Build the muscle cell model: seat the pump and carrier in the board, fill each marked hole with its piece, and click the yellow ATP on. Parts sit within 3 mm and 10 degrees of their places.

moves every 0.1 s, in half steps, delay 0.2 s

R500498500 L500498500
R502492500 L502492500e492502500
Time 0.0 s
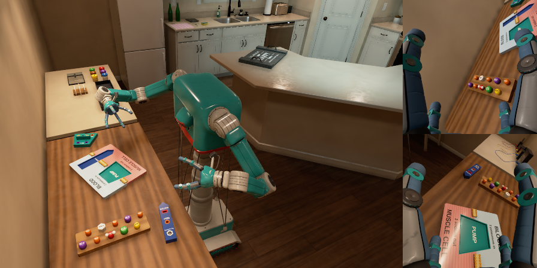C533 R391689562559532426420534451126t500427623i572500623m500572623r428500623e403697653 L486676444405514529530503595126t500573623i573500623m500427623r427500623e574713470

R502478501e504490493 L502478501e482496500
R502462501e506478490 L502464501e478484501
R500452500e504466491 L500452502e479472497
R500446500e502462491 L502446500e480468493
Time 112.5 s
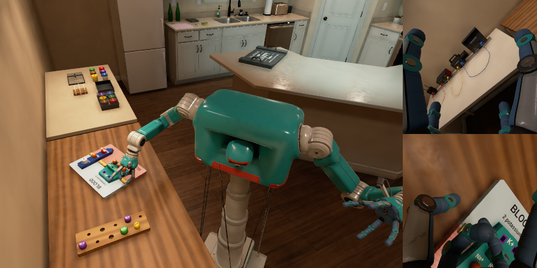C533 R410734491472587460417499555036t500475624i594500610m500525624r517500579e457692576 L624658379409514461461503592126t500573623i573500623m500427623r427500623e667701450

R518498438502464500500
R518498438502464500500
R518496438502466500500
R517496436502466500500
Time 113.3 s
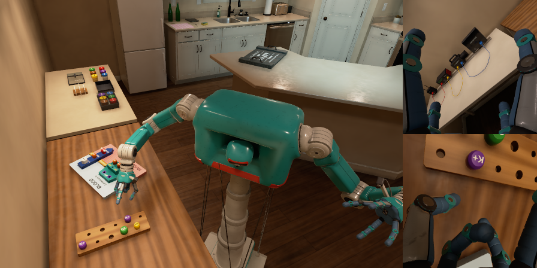C533 R418734463498589455400500503036t500475624i594500610m500525624r517500579e436692557 L624658379409514461461503592126t500573623i573500623m500427623r427500623e667701450

R513496452500472500500
R510498465502478500500
R507498480500488500500
hold
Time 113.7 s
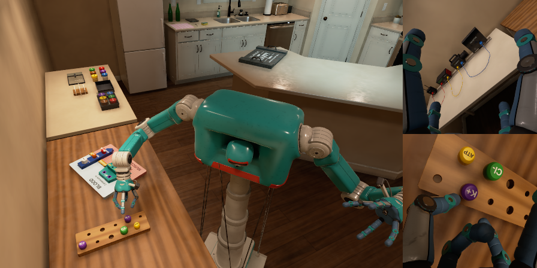C533 R421734452507589456401500484036t500475624i594500610m500525624r517500579e431693547 L624658379409514461461503592126t500573623i573500623m500427623r427500623e667701450

hold
hold
hold
hold
hold
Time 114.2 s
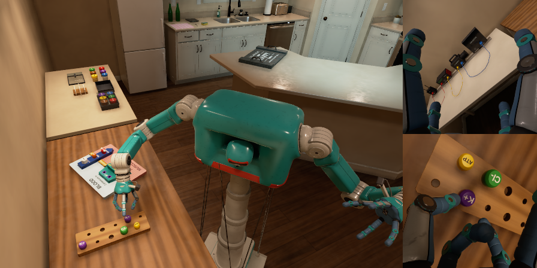C533 R421734451509589456402500480036t500475624i594500610m500525624r517500579e430693545 L624658379409514461461503592126t500573623i573500623m500427623r427500623e667701450

R500498502
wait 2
R501506496
R501518489
R502528485
R502532485
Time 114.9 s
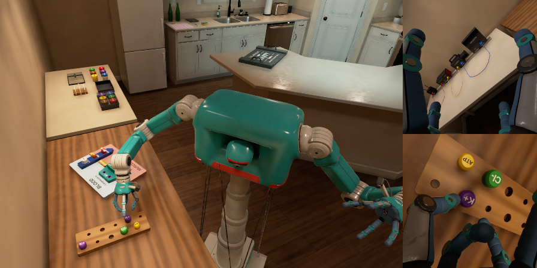C533 R421736450509589456402500480036t500475624i594500610m500525624r517500579e431694544 L624658379409514461461503592126t500573623i573500623m500427623r427500623e667701450

R503532489
R500532494
R500526498
R502518500
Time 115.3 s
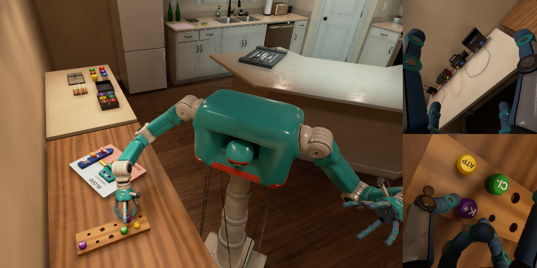C533 R422744447509589456402500480036t500475624i594500610m500525624r517500579e432697541 L624658379409514461461503592126t500573623i573500623m500427623r427500623e667701450

hold
R500500500
hold
hold
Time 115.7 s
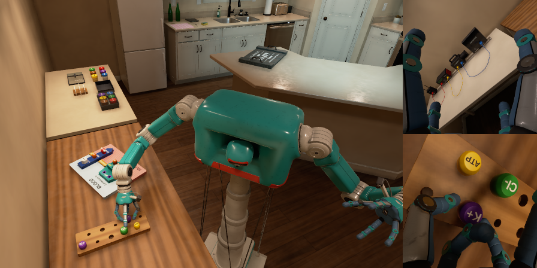C533 R422746447509589456402500480036t500475624i594500610m500525624r517500579e433698541 L624658379409514461461503592126t500573623i573500623m500427623r427500623e667701450

Rt500505500m500494500
hold
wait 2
Rt500502499m500496499
Rt500503498m500495498
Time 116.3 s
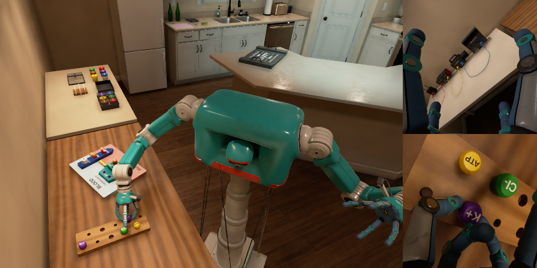C533 R422746447509589456402500480028t500479624i594500610m500520624r517500579e433698541 L624658379409514461461503592126t500573623i573500623m500427623r427500623e667701450

Rt500504498m500493497
Rt500504498m500492497
Rt500505498m500492496
Rm500491496
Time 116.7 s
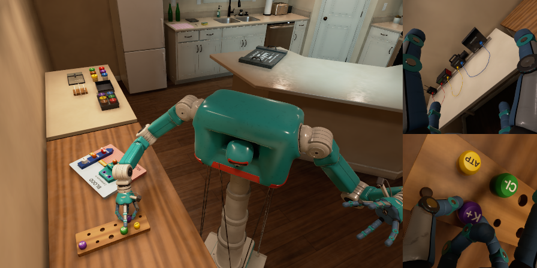C533 R422746447509589456402500480026t500479623i594500610m500519623r517500579e433698541 L624658379409514461461503592126t500573623i573500623m500427623r427500623e667701450

hold
hold
R500474502
R497448505500502500500
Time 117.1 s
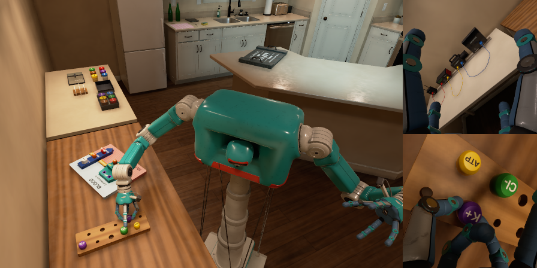C533 R422746447509589456402500480025t500479623i594500610m500518623r517500579e433698541 L624658379409514461461503592126t500573623i573500623m500427623r427500623e667701450

R487440524500512500500
R478446545500522500500
R468466562502530500500
R462486569502534500500
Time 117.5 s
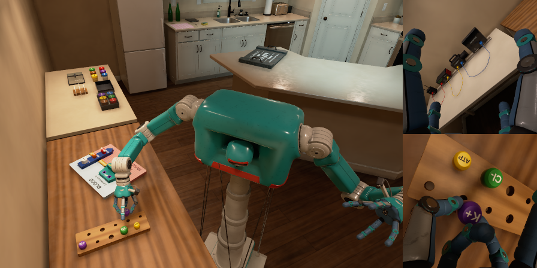C533 R419735452505589455401500489025t500479623i594500610m500518623r517500579e431694546 L624658379409514461461503592126t500573623i573500623m500427623r427500623e667701450

R460496572500538500500
R458498572500538500500
R458498570500538500500
R460498570500538500500
